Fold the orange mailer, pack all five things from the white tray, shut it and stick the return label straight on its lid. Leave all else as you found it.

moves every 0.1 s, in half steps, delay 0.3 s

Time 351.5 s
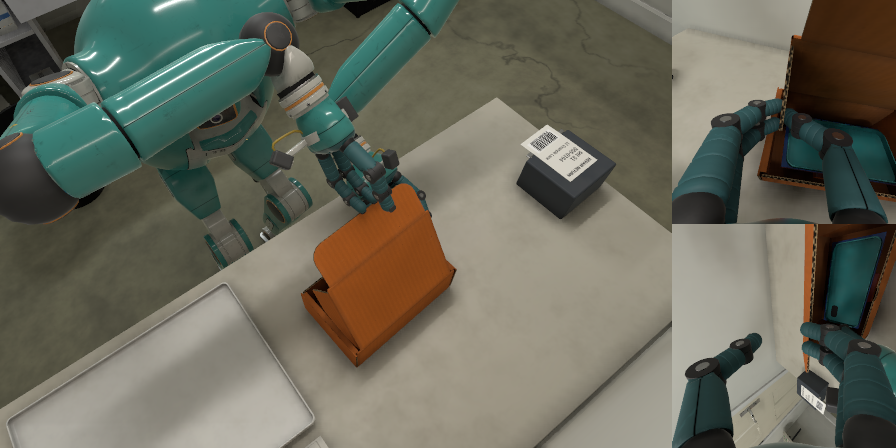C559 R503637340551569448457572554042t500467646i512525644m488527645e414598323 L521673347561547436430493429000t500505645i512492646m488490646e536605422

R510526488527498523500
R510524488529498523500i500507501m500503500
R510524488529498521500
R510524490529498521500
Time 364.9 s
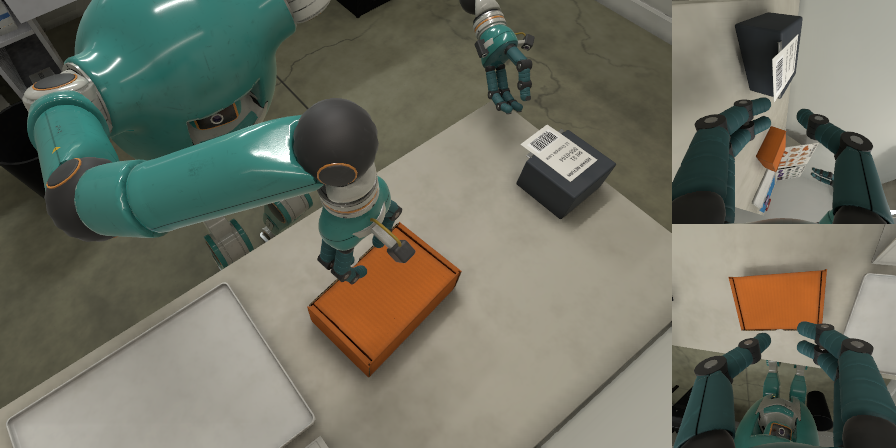C559 R500636321512599506428512432028t500477645i512522647m488522646e425608324 L576671416524532408520406472027t500523646i512478647m488478647e518639529

Le504474496
hold
Le506478492
hold
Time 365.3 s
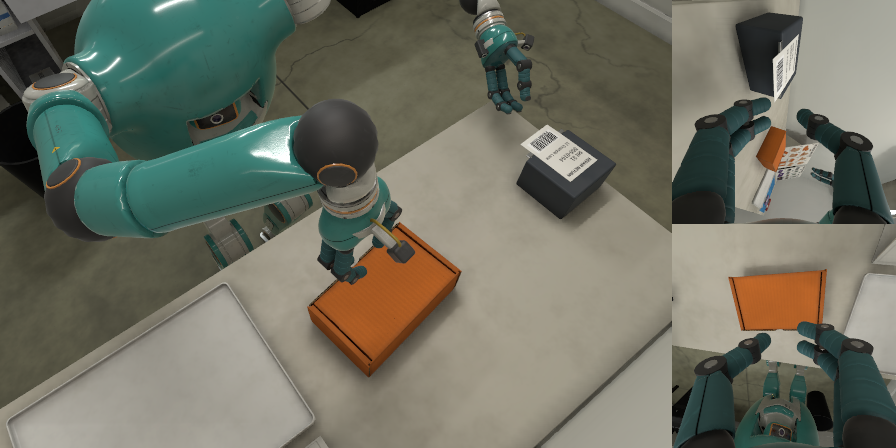C559 R500636321511599506428512432028t500477645i512522647m488522646e425608324 L576671416524532408520406472027t500523646i512478647m488478647e519634528

Le506476492
hold
Le504476494
Le506474490
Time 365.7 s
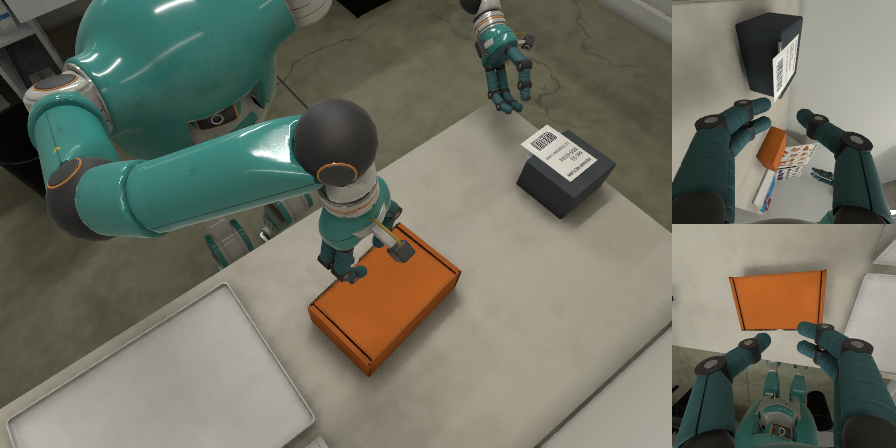C559 R500636321512599506428512432028t500477645i512522647m488522646e425609324 L576671416524532408520406472027t500523646i512478647m488478647e520628527

Le504476492
Le504480492
Le504478492
Le504476490
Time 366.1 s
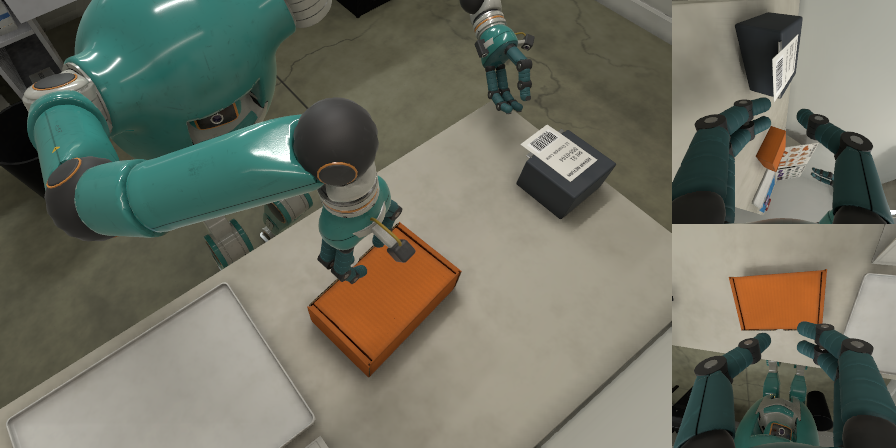C559 R500636321511599506428512432028t500477645i512522647m488522646e425609324 L576671416524532408520406472027t500523646i512478647m488478647e521623525

Le504478490
Le504476488
Le504474488
L500500500e506472484
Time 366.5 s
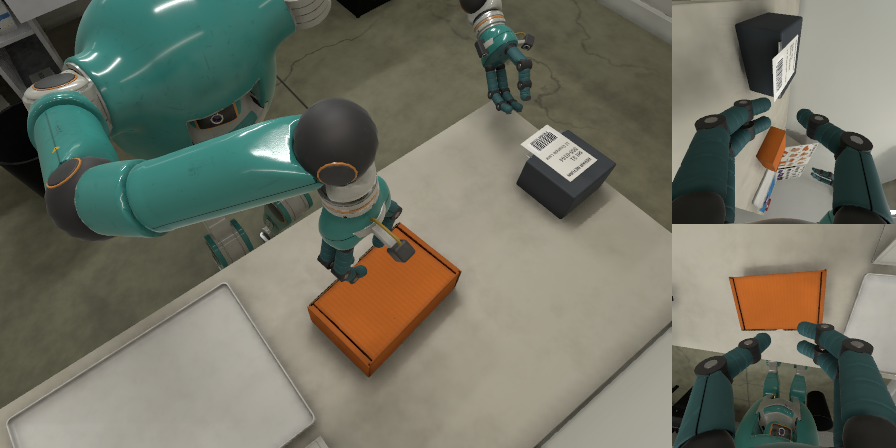C559 R500636321511599506428512432028t500477645i512522647m488522646e425609324 L576671416524532408520406472027t500523646i512478647m488478647e522618523

L502500498t500497500i500504500m500504500e508476484
L508514488496498498500t500497499i500503499m500503499e518504488
L513530476494496494500t500489496i500509497m500508497
L517538468492498494500t500498499i500502499m500502499
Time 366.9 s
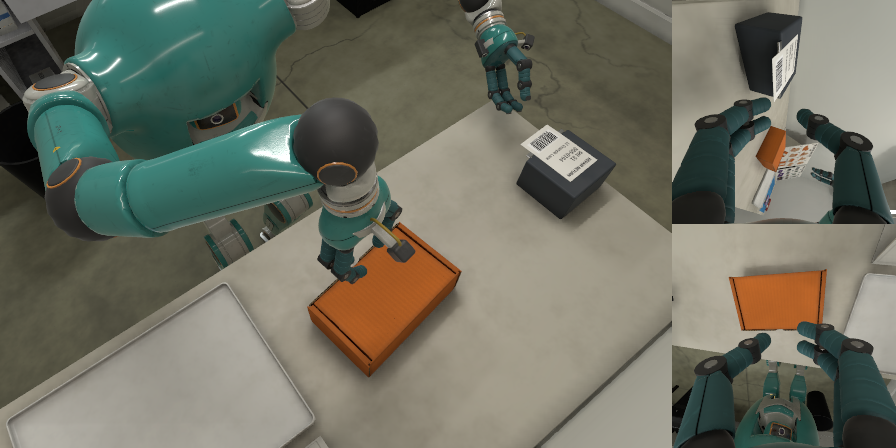C559 R500636321512599505428512432028t500477645i512522647m488522646e425608324 L576671416524532408520406472027t500523646i512478647m488478647e523612519

L517536466492498494500t500491497i500507498m500507498
L517524470t500503501i500498501m500498501
L517512474498498498500t500495499i500504499m500504499
L519506475t500503502i500498501m500498501
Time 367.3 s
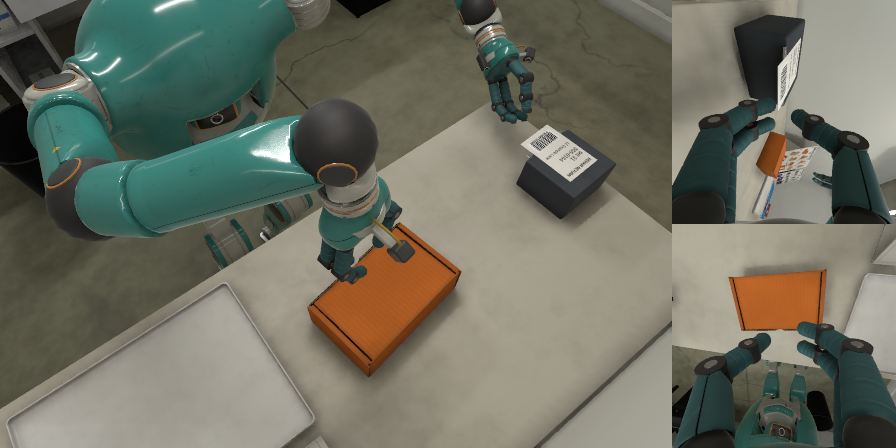C559 R500636321511599505428512432028t500477645i512522647m488522646e425608324 L578676411526528408518404477014t500515643i512484645m488484645e529618517

L517502478t500496499i500504499m500503499
L512500486t500505502i500497502m500497502
hold
hold
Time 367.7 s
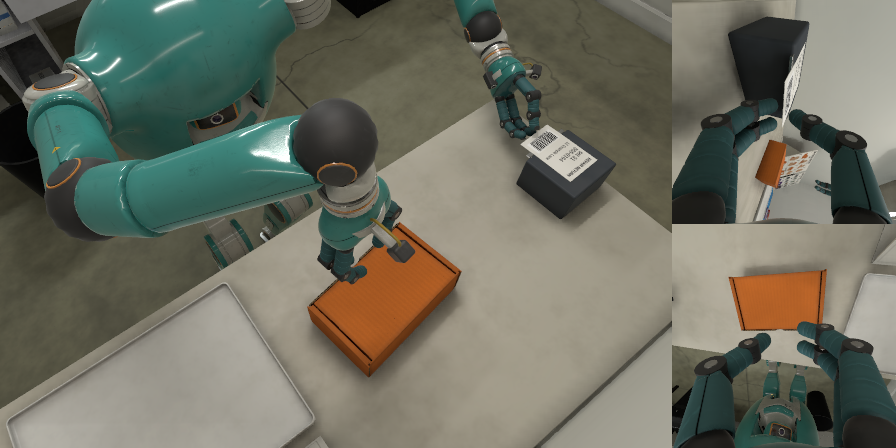C559 R500636321512599505428512432028t500477645i512522647m488522646e425608324 L582680405528525407516404479011t500514643i512486645m488486645e535621511

Lt500502501
Lt500498501i500504500m500503500
Lt500496500i500505500m500505500
Lt500495500i500506500m500505500
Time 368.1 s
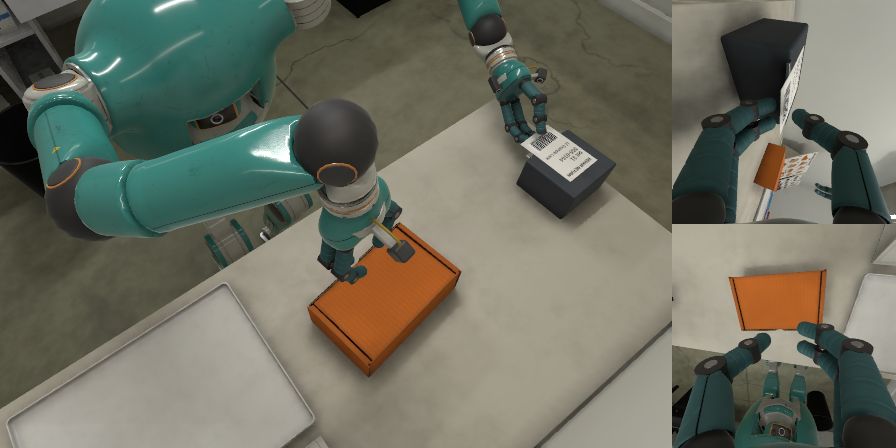C559 R500636321512599506428512432028t500477645i512522647m488522646e425608324 L584680403528525407516404479018t500518645i512483647m488483647e536622510

Lt500495500i500506500m500505500
Lt500495500i500506500m500505500
Lt500495500i500506500m500505500
Lt500495500i500506500m500505500
